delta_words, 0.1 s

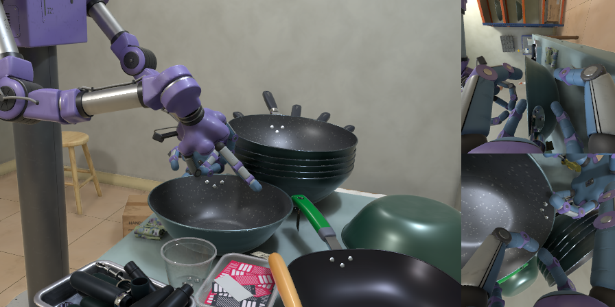R -5 364 1091, 38 79 48, 67 -59 45, 5, tips 0 -12 163, 140 0 163, 0 12 163, -143 0 160. L -91 439 1179, -24 14 -96, -66 70 27, 79, tips 0 54 179, 53 0 178, 0 -45 180, -53 0 178. Camera 521, 2 29 96, 100 -5 0

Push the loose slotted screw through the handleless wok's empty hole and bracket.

R right 0 close 1t500495503i506500494m500494500r494500495 L right 0 tipaway 0 close 3t500500499i500500500m499503499r500500500
